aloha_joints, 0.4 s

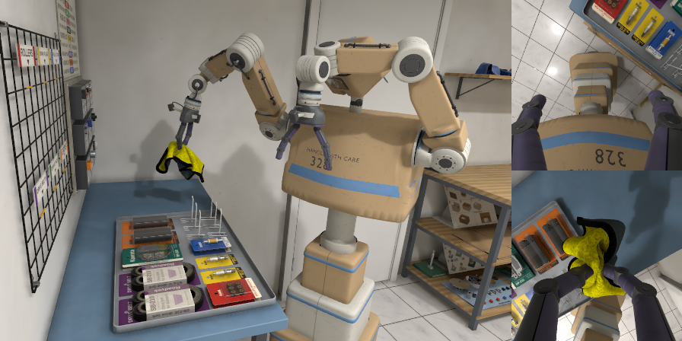R joints 144 -1 86 124 54 30 -70, 202 -577 273, 13 -21 -97, -94 -34 -5, 4, tips 0 -10 145, 0 11 146. L joints 154 -18 -108 75 -63 67 -79, 281 -43 339, 0 0 -100, 0 -100 0, 126, tips 0 75 146, 0 -74 147. Torso joints 485. Base. Camera 1120 345 566, -81 -52 -28, -55 83 7
[2.688, -0.319, -1.877, 1.315, -1.107, 1.162, -1.383, 1.00, 0.000, 0.075, 0.146, 0.000, -0.074, 0.147, 2.515, -0.013, 1.497, 2.157, 0.942, 0.517, -1.217, 0.03, 0.000, -0.010, 0.145, 0.000, 0.011, 0.146, 0.485, 0.000, 0.000, 0.000]

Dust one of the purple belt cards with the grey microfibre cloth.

[2.687, -0.317, -1.877, 1.316, -1.107, 1.161, -1.384, 1.00, 0.000, 0.075, 0.146, 0.000, -0.074, 0.147, 2.515, -0.015, 1.497, 2.157, 0.943, 0.518, -1.214, 0.00, 0.000, 0.015, 0.131, 0.000, -0.025, 0.123, 0.485, 0.000, 0.000, 0.039]
